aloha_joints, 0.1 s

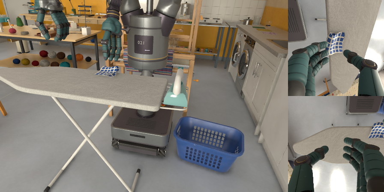R joints 32 23 9 109 -32 44 -92, 561 -484 1101, 0 1 -100, 0 100 1, 60, tips 0 -45 232, 37 42 235, 0 43 235, -37 43 235. L joints -32 55 13 129 -104 42 -40, 486 -157 986, 41 0 -91, 91 0 41, 59, tips 0 45 232, 37 -43 235, 0 -42 235, -37 -43 235. Torso joints 241. Camera 1642 345 1340, -87 -19 -46, -23 97 3
[-0.566, 0.954, 0.219, 2.256, -1.818, 0.731, -0.694, 0.29, 0.000, 0.045, 0.232, 0.037, -0.043, 0.235, 0.000, -0.042, 0.235, -0.037, -0.043, 0.235, 0.562, 0.399, 0.156, 1.905, -0.550, 0.774, -1.604, 0.30, 0.000, -0.045, 0.232, 0.037, 0.042, 0.235, 0.000, 0.043, 0.235, -0.037, 0.043, 0.235, 0.241]

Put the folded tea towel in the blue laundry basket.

[-0.659, 1.032, 0.209, 2.323, -1.993, 0.923, -0.416, 0.29, 0.000, 0.045, 0.232, 0.037, -0.042, 0.235, 0.000, -0.043, 0.235, -0.037, -0.042, 0.235, 0.562, 0.398, 0.156, 1.906, -0.551, 0.773, -1.603, 0.30, 0.000, -0.046, 0.232, 0.037, 0.042, 0.235, 0.000, 0.043, 0.235, -0.037, 0.043, 0.235, 0.241]
